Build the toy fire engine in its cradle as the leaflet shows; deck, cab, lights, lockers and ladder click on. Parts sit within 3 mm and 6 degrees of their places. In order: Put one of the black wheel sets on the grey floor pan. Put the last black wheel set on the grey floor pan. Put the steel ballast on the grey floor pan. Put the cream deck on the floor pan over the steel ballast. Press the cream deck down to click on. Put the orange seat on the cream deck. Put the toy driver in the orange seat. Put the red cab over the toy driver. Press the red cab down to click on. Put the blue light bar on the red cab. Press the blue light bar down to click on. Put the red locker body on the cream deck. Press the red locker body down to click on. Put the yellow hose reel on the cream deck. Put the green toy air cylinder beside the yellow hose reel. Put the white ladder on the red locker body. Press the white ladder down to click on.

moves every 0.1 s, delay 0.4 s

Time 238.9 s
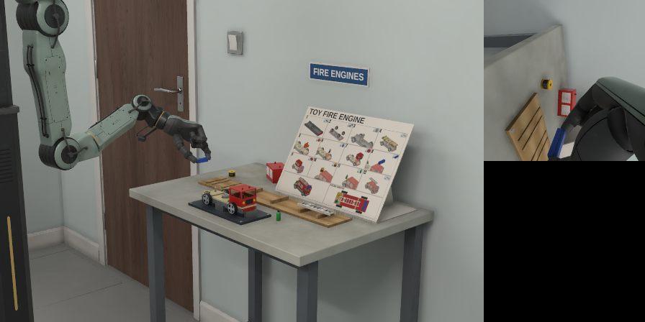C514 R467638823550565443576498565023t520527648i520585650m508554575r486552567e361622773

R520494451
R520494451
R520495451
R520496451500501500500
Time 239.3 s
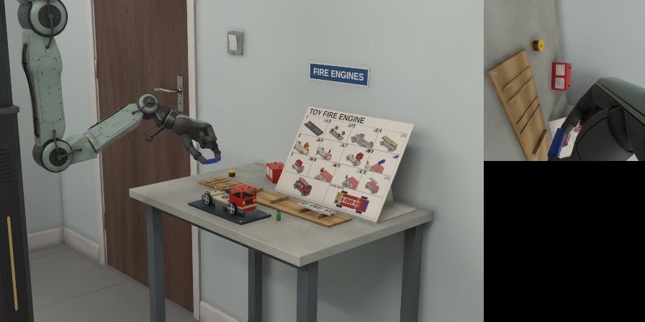C514 R476633802550565443576498565023t520527648i520585650m508554575r486552567e358622769

R520497451
R521497451
R521498451500500499500
R520500451
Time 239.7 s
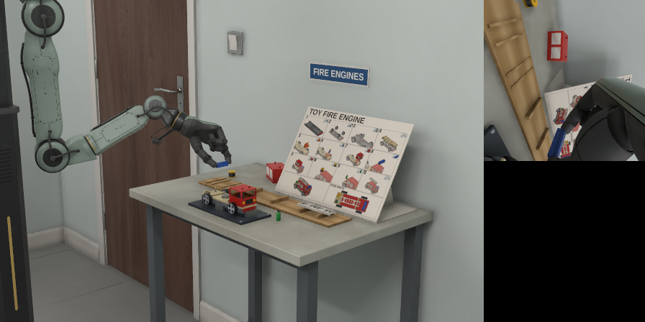C514 R485631780551565443576498565023t520527648i520585650m508554575r486552567e358622769

R518502454
R517503459
R513505469
R508507479
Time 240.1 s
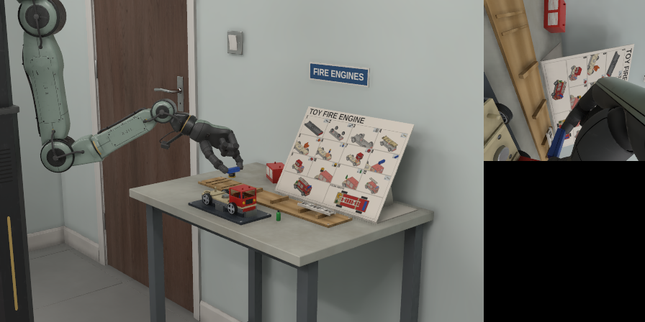C514 R494630758550565443576497565023t520527648i520585650m508554575r486552567e365622769

R504505489
R501502496
R500500500
hold
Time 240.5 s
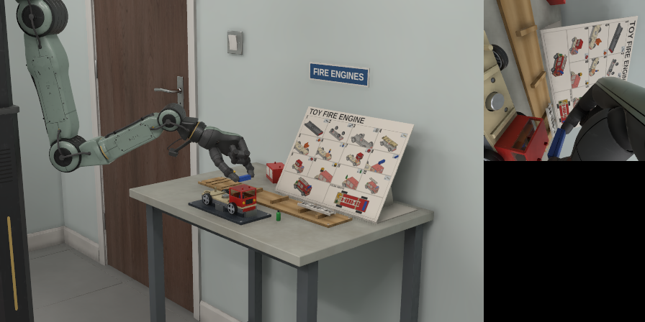C514 R502632740551565443576497565023t520527648i520585650m508554575r486552567e372621766

hold
R500501501
R499504501500500501500
R499505501
R500504501
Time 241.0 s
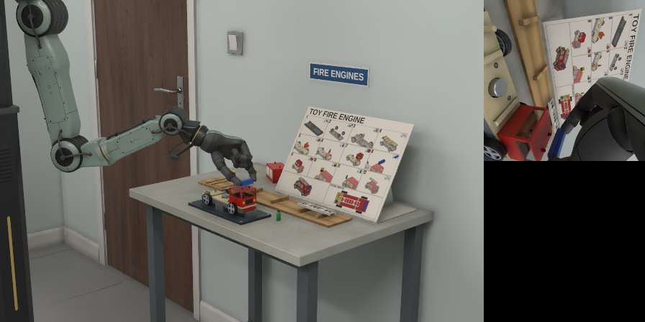C514 R503633737551565443576497565023t520527648i520585650m508554575r486552567e373621766

R500503500
R500503500
R499504500
R499504500
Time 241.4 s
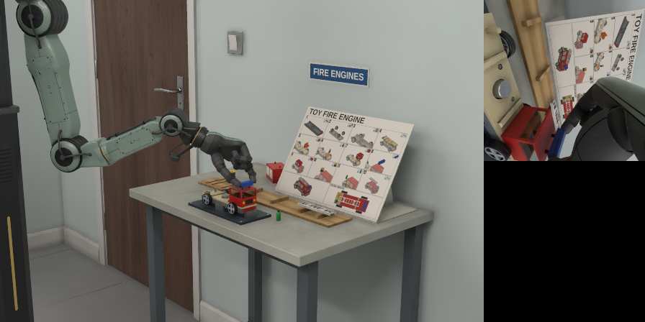C514 R502634738550565443576498565023t520527648i520585650m508554575r486552567e373621766

R500504500
hold
hold
Rt501509499i501491499
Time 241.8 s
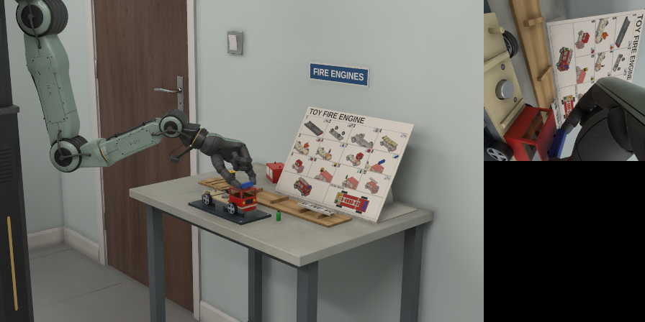C514 R502636738550565443576498565023t519527648i520585650m508554575r486552567e373621766

Rt500503500i500497500
Rt500499500i500501500
hold
Rt500499500i500501500
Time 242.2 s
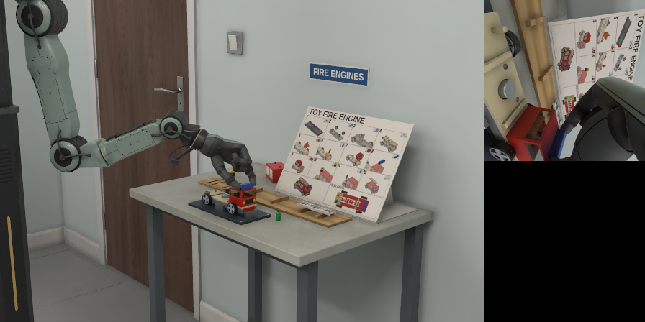C514 R502636738550565443576498565023t519527648i520585650m508554575r486552567e372621766

Ri500501500
Rt501497500i500503500
Rt501496500i500504500
Rm500499502r500499502
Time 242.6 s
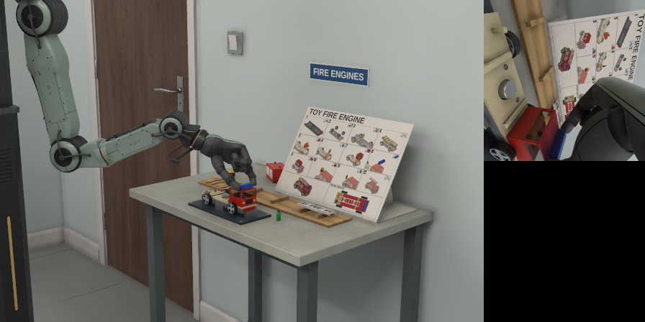C514 R502636738550565443576498565026t518525648i519586650m508554575r486552567e372621766

Rm500499507r501497507
R500499500i500501500m500498509r501497508
R500497500m500499509r501498508
R500494500m500500507r500499506
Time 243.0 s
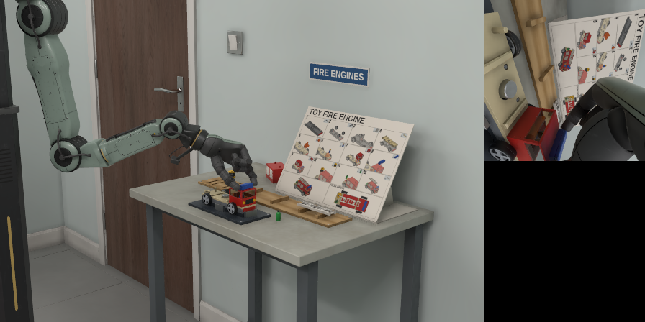C514 R502636738550565443576498565030t519522649i519590650m508554575r486552567e372621766

R499491500
R498489499m500501503r500500502
R495487496r500500501
R492487493
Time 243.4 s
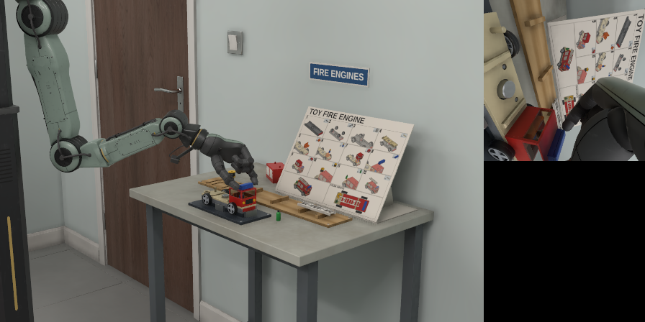C514 R502635738550565443576498565031t519521649i519591650m508551586r487549576e373621766

R489489490
R488494489
R490500491
R493504494
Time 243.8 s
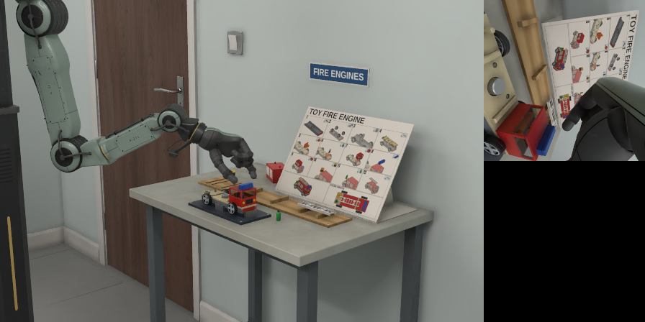C514 R501630737550565443576498565032t519521649i519591650m508552589r487548579e373621766

R497504497
hold
hold
hold
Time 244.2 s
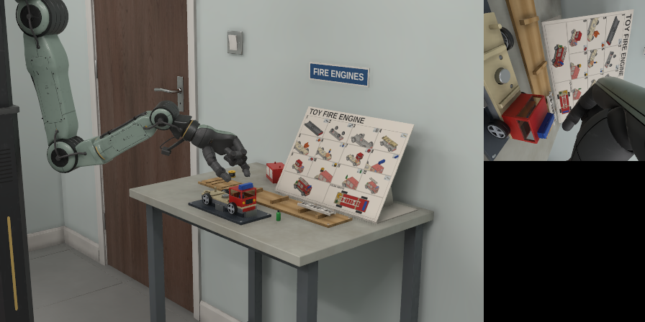C514 R496629733550565443576498565032t519521649i519591650m508552589r487548579e371621765

R500504500
R499508500
R499508500499500500500
R500507500
R500507500
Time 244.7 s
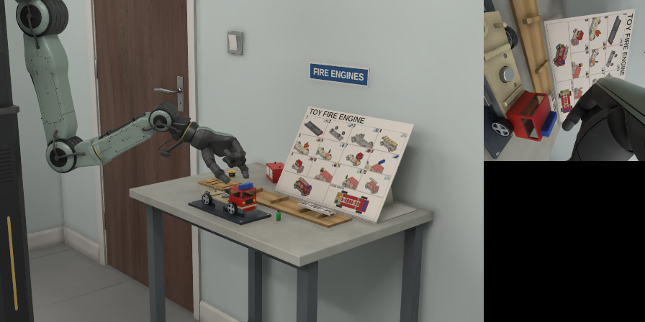C514 R496630732550565443576498565032t519521649i519591650m508552589r487548579e370621766

R499507500
R498508500
R498510500i501500500
R498513501
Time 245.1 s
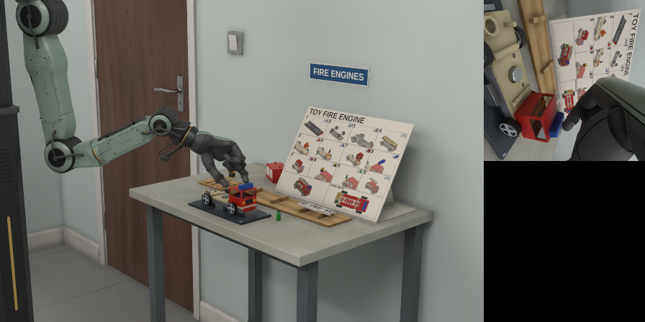C514 R496633732550565442576499565032t519521649i519591650m508552589r487548579e369621766

R498514501
R498514501
R498514502i502498500
hold
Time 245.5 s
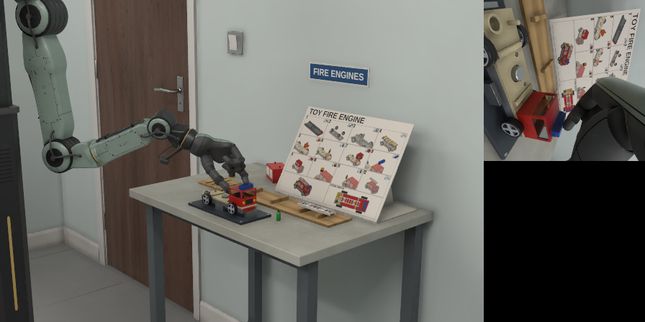C514 R495634732551563442576497564032t519521649i519593650m508552589r487548579e367621766

R498512503i502497500
R499508502i502496501
R501503501
R502498500i503496501
